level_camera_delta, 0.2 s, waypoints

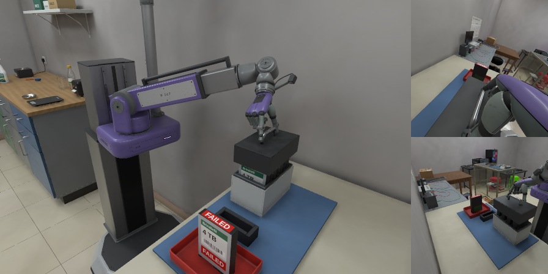R 205 328 724, 27 93 -25, -67 0 -74, 53, tips 15 -3 123, 15 99 120, 7 33 70, -8 29 64, -17 31 57. Camera 1431, 0 42 91, 100 -1 0

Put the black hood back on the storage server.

R499531501500500500485t502526500i501477503m500500500r500500498l501500501
